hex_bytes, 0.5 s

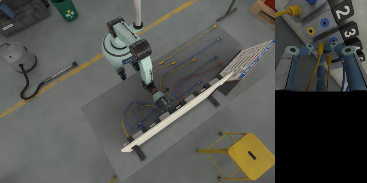R 124 1158 307, 56 10 -82, -69 -49 -53, 18, tips 0 -17 146, 14 8 146, -16 9 146. Base. Camera 2083, -8 93 36, 100 8 0

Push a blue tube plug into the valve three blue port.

A1B76648D66763C83ECB88007F380081180A8067F4807800800800800
